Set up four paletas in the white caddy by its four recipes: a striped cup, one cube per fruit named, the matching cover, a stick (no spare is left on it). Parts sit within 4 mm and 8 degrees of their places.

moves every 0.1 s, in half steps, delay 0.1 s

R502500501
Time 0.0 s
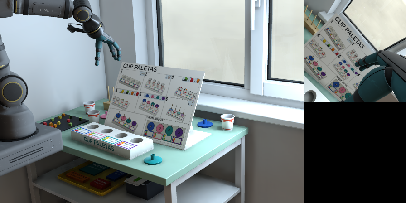C517 R455575636500600500564500577081t513490603i518589604m503590605e367522589

R502494501
R502480501e500482500
R502464501e500464500
R502454501e500450500
R502456501e500450500
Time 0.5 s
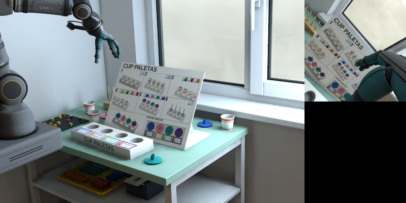C517 R455571636500600500564500577081t513490603i518589604m503590605e367519589

R502468501e500464500
hold
hold
hold
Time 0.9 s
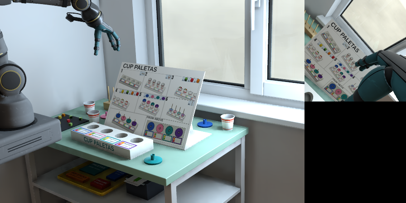C517 R455565636500600500564500577081t513490603i518589604m503590605e367512589

B500501500
B500509500
B499524500
B499539499
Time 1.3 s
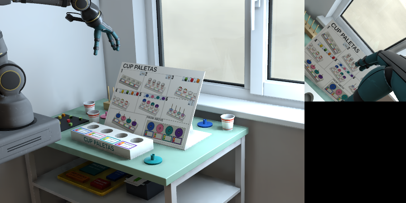C517 R454565637500600500564500577081t513490603i518589604m503590605e366512590

B498549499
R498500503 B498551499
B499545499
B499533499
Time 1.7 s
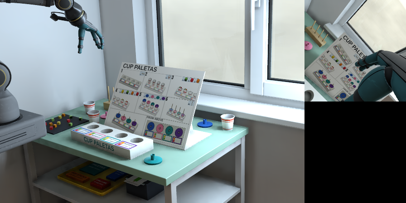C517 R437565650500600500564500577081t513490603i518589604m503590605e351512601

B499517500
hold
hold
hold
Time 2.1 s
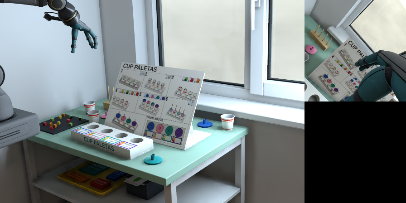C517 R432565653500600500564500577081t513490603i518589604m503590605e344512607

hold
hold
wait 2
Rm500497500
Ri498500500m500480498
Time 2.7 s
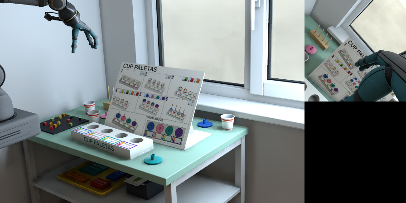C517 R432565653500600500564500577081t513490603i518589604m503590605e344512607

Ri496500500m500457483
Ri496500500m502454463
Ri497500500m502471463
Rm502489478
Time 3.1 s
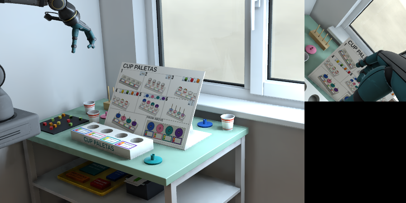C517 R432565653500600500564500577066t513490603i514589604m503547588e344512607

hold
Rm500499495
R501502503t500501500i500499500m500500496
R499522518t500504501i500496501
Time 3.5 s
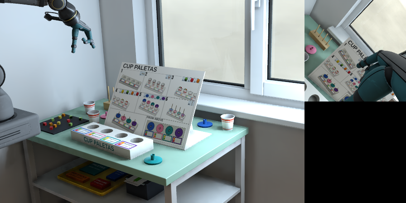C517 R432565653500600500564500577061t513490603i513589604m505536566e344512607

R498548538t500505501i500494501
R496576561500502500500t500507501i500494501
R495594574t500515502i500486502m500500499
R493602580500502500500t500504500i500497500m499500500
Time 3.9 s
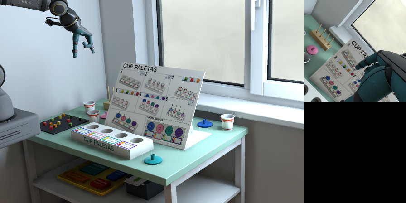C517 R432572659500600500564500577052t513495604i513583605m505537562e346512608

R491606584500502500500t500508501i500491501m500500499
R491606584t500497499i500504499m500500501
R491606584500504500500
R491608584
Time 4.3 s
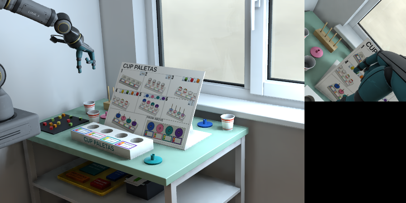C517 R430591673500600499565500576040t513503605i513574606m505537562e355511614

R491606584
R490606585503502499500t500499500
R491606584
R492606582501502498500
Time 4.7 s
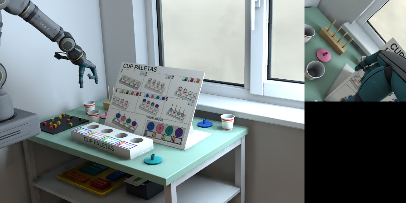C517 R429610688499600499567501575046t513499604i513579605m505537563e368513626

R493604577501502498500
R494594564
R495578546
R498552527
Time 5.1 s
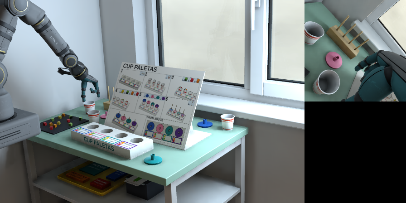C517 R427628701500600499567501574047t513499605i513580605m505537563e379522641

hold
hold
R500500500500502500500
hold
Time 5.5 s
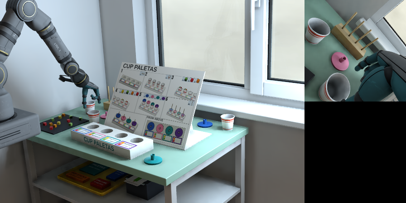C517 R427635705500600500567500574047t513499605i513580605m505537563e382526646

hold
hold
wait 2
R503524502
R506548506
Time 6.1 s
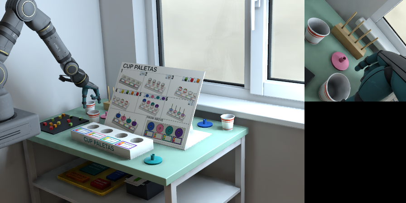C517 R427635705500600500568500573047t513499605i513580605m505537563e382526646

R506560506502500501500
R504554505
R502534501
R500516500
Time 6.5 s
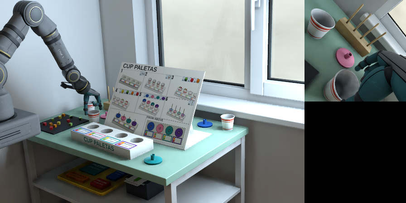C517 R427644706500600500568500573047t513499605i513580605m505537563e388531649

hold
hold
hold
Rt500503500i500496500
Rt500508500i500491500
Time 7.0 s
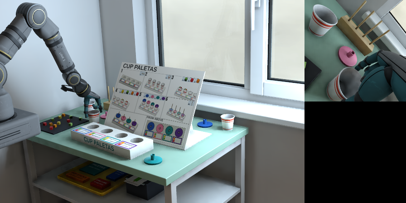C517 R427646706500600500568500573046t513499605i513579605m505537563e389533649

Rt500511500i500488500
Rt500502500i500497500m500500499
Rt500502500i500498500m500500498
Rt500499500i500498500m500500499
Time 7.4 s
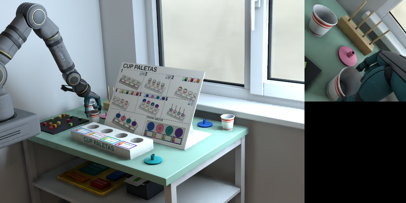C517 R427646706500600500568500573035t513506605i513570605m505537562e389533649

Rt500501500i500496500m500500499
Rt500501500m500500499
Rt500502500m500500498
Rt500503500i500498500
hold
Ri500497500
R501494498
R505468489500502500500
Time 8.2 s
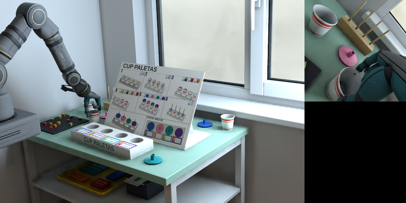C517 R427646706500600500568500573033t513507605i513568605m505537560e389533649

R510442476500504500500
R522430445500508500500
R534440413500512500500
R541458389500514500500
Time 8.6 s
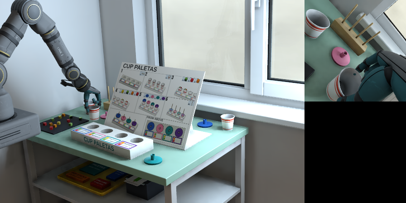C517 R429638702500600501570500572032t513507605i513567605m505537560e386527645

R546472378498514499500
R547482376497512501500
R548488375497512501500
R547494376499512502500
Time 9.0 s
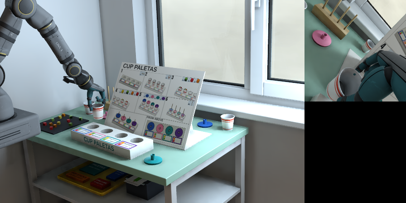C517 R437632681500600500575500566032t513507605i513567605m505537560e387521630

R546498383500514500500
R538508403500512500500
R528516426500510500500
R517516457
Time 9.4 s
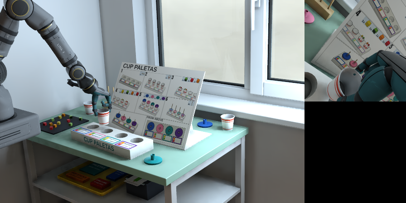C517 R445631661500600500580500560032t513507605i513567605m505537560e389521616

hold
hold
Rt500503500i500498500
hold
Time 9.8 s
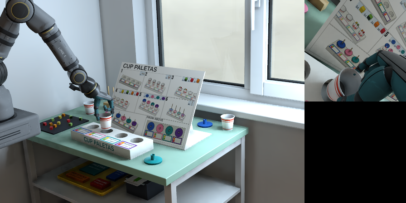C517 R447633655500600500582500558032t513508605i513567605m505537560e391522612

R500502500
R502514501i500497500
R503528502
R503542502
R502548501
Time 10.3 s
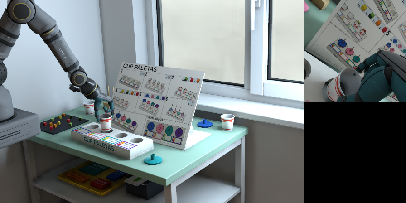C517 R447636655500600500582500558031t513508605i513567605m505537560e393523612

R500546500
R499536502
R500522500
hold
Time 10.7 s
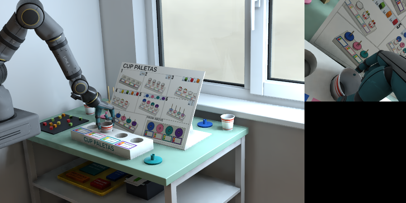C517 R447643656500600500582500558031t513508605i513566605m505537560e399528614

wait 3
Rt500501500i500499500
Rt500499500i500501500
Rt500498500i500502500
Rt500497500i500502500
Rt500497500i500503500
Rt500494500i500508500m500500501
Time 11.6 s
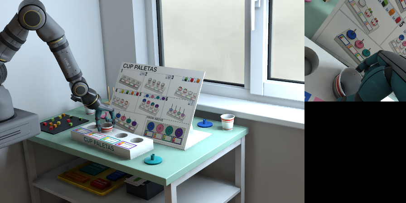C517 R447645656500600500582500558033t513507605i513568606m505537560e400529614

Rt500494500i500509500m500500502
Rt500497500
hold
Rm500500501
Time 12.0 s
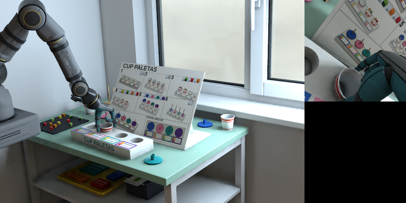C517 R447645656500600500582500558043t513501605i513577606m505537561e400529614

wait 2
R500466507500494500500t500498500i500503500
R497434517500488500500
R486420550500476500500i500502500
R472434584500466500500
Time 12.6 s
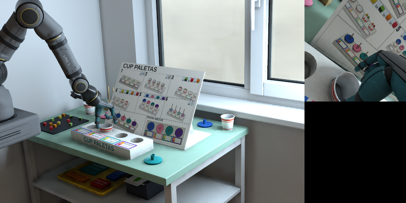C517 R447640657500600500580500560046t513500605i513579606m505537562e396526613

R467460613500462500500
R462480629500460500500
R459494634499460502500
R457498633500458500500
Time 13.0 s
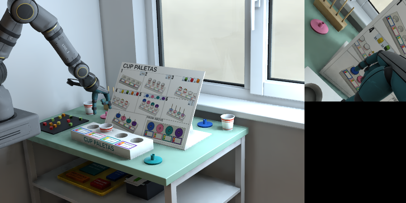C517 R441631674501600500565500576047t513499605i513580606m505537562e393523617

R455500632502458501500
R455500632502460501500
R455500632502460501500
R455500632500460500500
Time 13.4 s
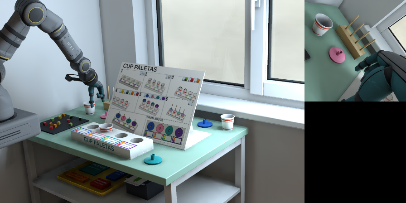C517 R434631695500600499547500589047t513499605i513580606m505537562e396527627

R453500631500460500500
R453500631502460501500
R455504627503460499500
R459508622503462499500
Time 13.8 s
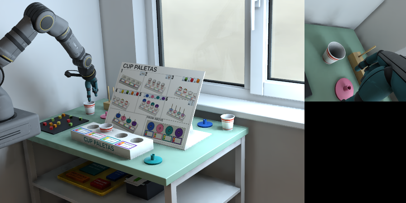C517 R425631721500600499520501598047t513499605i513580606m505537562e400535638

R464516602503468499500
R472522577502474501500
R486518543500484500500
hold
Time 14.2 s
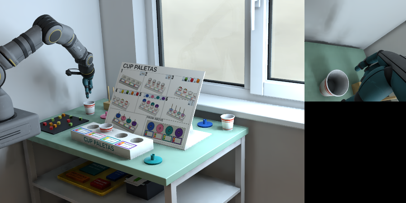C517 R418633740500600500500500600047t513499605i513580606m505537562e402547649

R500500504
hold
hold
hold
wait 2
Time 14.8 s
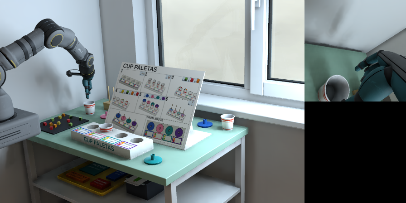C517 R417635743500600499496501600047t513499605i513580606m505537562e403550651

R501498498
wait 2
R500524500
R501548498503500499500
R499562497
R501554498
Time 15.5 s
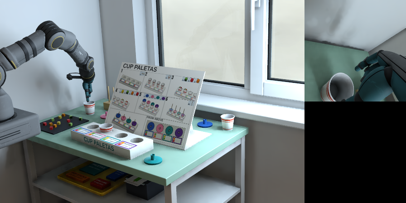C517 R417640743500600500496500600047t513499605i513580606m505537562e403552651

R501534498
hold
hold
hold
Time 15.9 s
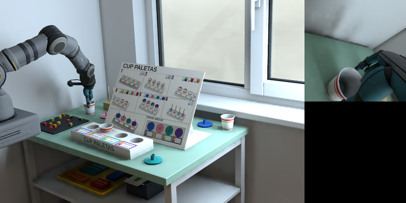C517 R417646742500600501496499600047t513499605i513580606m505537562e404556652

Rt500502500i500498500
Rt500508500i500492500
Rt500511500i500489500
Rt500504500i500498500
Rt500501500i500499500m500500499
Rt500501500i500499500
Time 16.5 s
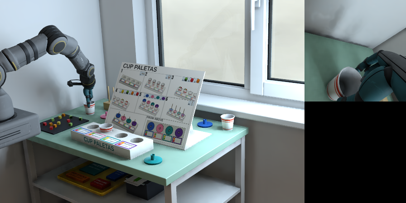C517 R417646742500600501496499600034t513507605i513571606m505537562e404556652

Rm500500498
Rt500500499i500499500m500500501
Rt500504500i500496500
hold
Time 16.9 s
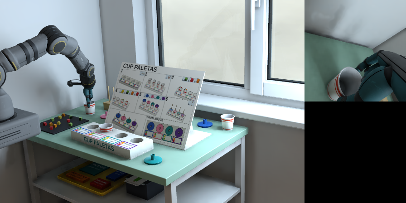C517 R417646742500600501496499600034t512508604i513571606m505537561e404556652

Rt500501500i500501500
Rt500502500i500499500m500500499
R501494498t500503500m500500498
R501470491500506500500
R505444477500514500500t500502500i500498500m500500498
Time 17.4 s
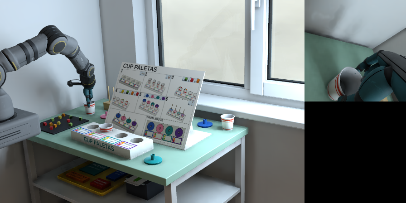C517 R417645742500600501496499600032t513509604i513571606m505537561e404556652

R512432446500524500500
R517440414499530502500i500497500
R521458389499534502500
R523474378499536502500
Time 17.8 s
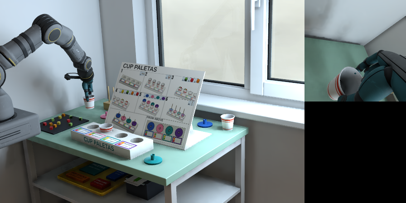C517 R419636735500600501508499600031t513510604i512570606m505537559e401543647

R524486372497538501500
R524490372497538501500
R524492372497536501500
R524494372500536500500
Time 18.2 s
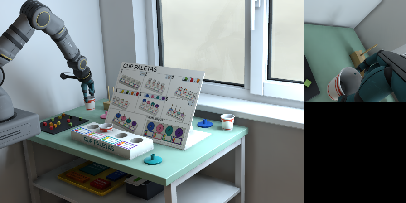C517 R423632713500600500531500595031t513510604i512570606m505537559e396530635

R526494373500536500500
R525496375499536502500
R524498376497536501500
R521502384497534501500
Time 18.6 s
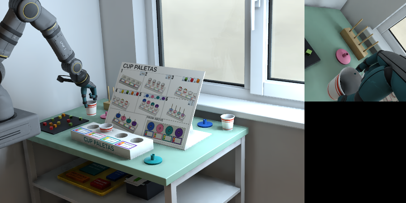C517 R427631693500600501548499587031t513510604i512570606m505537559e391523625

R519510404497528501500
R514518427499522502500
R510516457500514500500
hold
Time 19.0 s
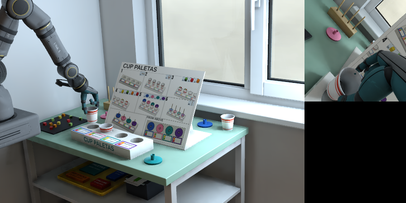C517 R431632672500600500566500575031t513510604i512569606m505537559e388520618

Rt500503500
hold
hold
hold
hold
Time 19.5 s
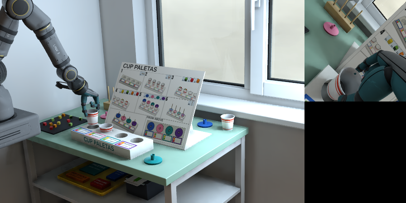C517 R431633670500600500568500573030t513510605i512569606m505537559e388520618

hold
R502502501
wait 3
R499512502
R499526502
